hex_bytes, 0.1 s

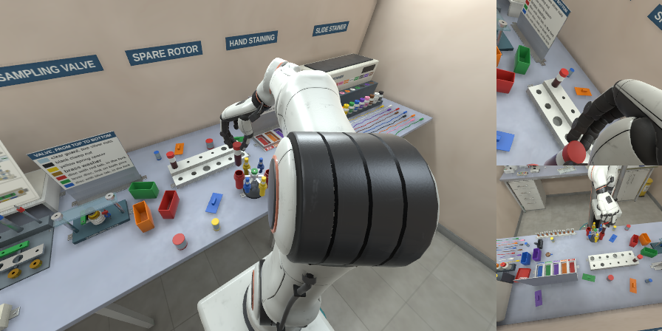R -41 443 559, -1 100 2, -85 -2 52, 24, tips 21 42 176, 34 88 178, 9 88 178, -14 60 80, -31 60 72. Base. Head -32 45. Camera 702, 0 70 71, 100 0 0

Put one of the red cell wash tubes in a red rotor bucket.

8227D88127FB80A7D8EE9800800800800800800800800800800800800800800800800800800800800
